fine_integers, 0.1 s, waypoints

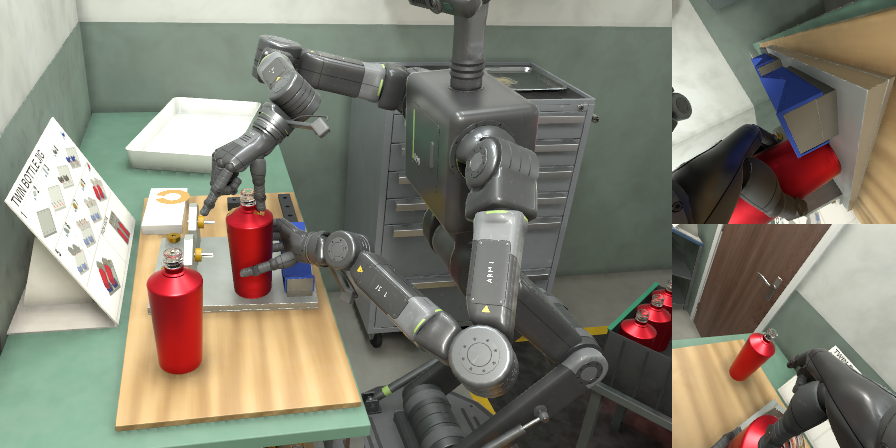R 480 131 237, 18 10 -98, 86 47 21, 72, tips 15 -12 123, 15 106 124, 6 44 74, -10 40 66, -22 39 59. L 451 75 98, 95 -13 -30, 14 99 3, 73, tips 17 0 125, 20 -92 128, 4 -83 126, -13 -88 122, -28 -95 107. Base. Camera 554 1194 762, -21 -86 -46, -98 21 5
47984,13146,23722,15359,26027,2719,7206,1500,-1224,12295,1518,10599,12356,644,4363,7411,-968,4008,6610,-2170,3885,5930,45147,7455,9767,1536,18693,-698,7255,1692,10,12476,2018,-9197,12786,373,-8294,12598,-1253,-8849,12193,-2792,-9452,10720,0,0,0

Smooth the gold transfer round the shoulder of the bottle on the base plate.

47998,13164,23413,15160,26171,2733,7309,1516,-1240,12326,1554,10640,12320,644,4371,7406,-974,4011,6619,-2153,3881,5930,45163,7446,9762,1550,18790,-686,5701,1392,-5490,11576,2034,-6476,12774,472,-6536,12014,-1254,-8215,12190,-2780,-9279,10770,2,-4,1
